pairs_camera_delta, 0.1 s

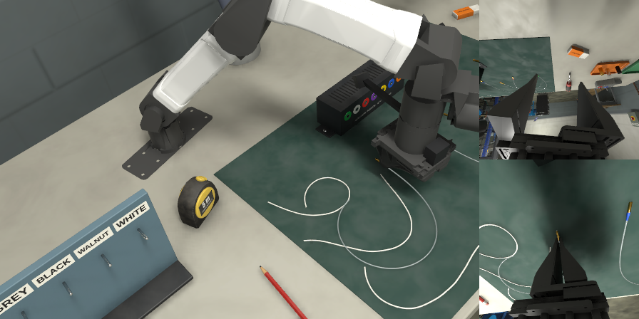R 245 2 820, 11 64 77, 81 -50 30, 3. L 415 -393 1019, 53 79 32, 80 -59 11, 75. Camera 641, -15 -68 -72

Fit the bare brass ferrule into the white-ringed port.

R: position x=+0 y=+0 z=-1 rotation rx=+0.0 ry=-0.1 rz=-0.1 grip=-3
